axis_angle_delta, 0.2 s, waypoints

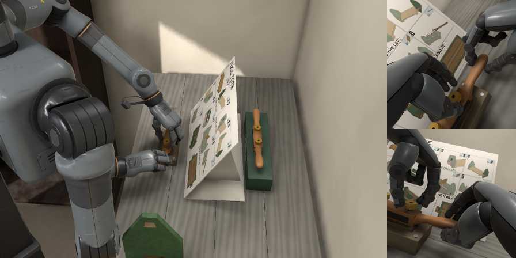R 388 -54 65, 69 -7 -72, 51 -66 55, 21, tips 17 28 124, 25 63 125, 6 66 125, -13 41 65. L 458 -7 85, -2 1 -100, -16 99 1, 31, tips 17 -23 124, 26 -71 125, 6 -71 125, -13 -40 67. Base. Camera -188 -747 1063, 53 50 -69, 69 -72 0

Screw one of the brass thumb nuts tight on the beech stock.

right position: 0.0 0.0 0.0; gripper: 1.9; thumb: 0.0 0.2 -0.1; index: 0.0 0.0 0.0; middle: 0.0 -0.1 0.0; ring: 0.0 0.0 -0.1
left position: -0.1 -0.3 0.1; rotation: -0.02 -0.02 1.00 15.5; gripper: 3.1; thumb: 0.0 0.0 0.0; index: 0.0 0.0 0.0; middle: 0.0 0.1 0.0; ring: 0.0 0.0 0.0
base: 0.0 0.0 0.0
